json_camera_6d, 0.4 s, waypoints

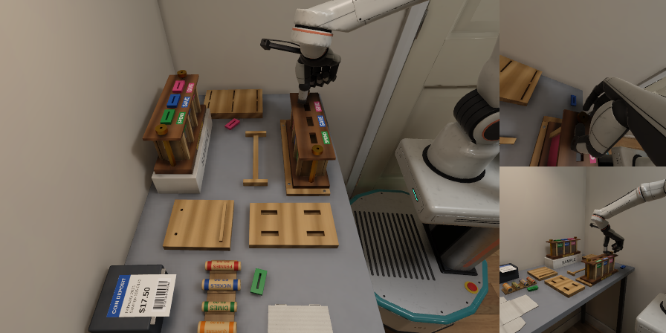R 176 -223 864, 5 66 75, 36 -71 60, 21, tips 24 37 154, 24 96 156, 9 62 105, -14 57 94, -30 56 85. Base. Camera 620, -3 -68 -73
{"arm": {"position": [0.176, -0.223, 0.864], "rotation": [-0.930, -0.242, 0.276, 0.364, -0.711, 0.602], "gripper": 0.021, "thumb": [0.024, 0.037, 0.154], "index": [0.024, 0.096, 0.156], "middle": [0.009, 0.062, 0.105], "ring": [-0.014, 0.057, 0.094], "little": [-0.030, 0.056, 0.085]}, "base": [0.000, 0.000, 0.000]}

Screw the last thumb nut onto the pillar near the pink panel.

{"arm": {"position": [0.175, -0.225, 0.865], "rotation": [-0.913, 0.316, -0.258, -0.408, -0.685, 0.604], "gripper": 0.021, "thumb": [0.024, 0.037, 0.154], "index": [0.024, 0.096, 0.156], "middle": [0.008, 0.062, 0.105], "ring": [-0.014, 0.057, 0.094], "little": [-0.030, 0.056, 0.084]}, "base": [0.000, 0.000, 0.000]}
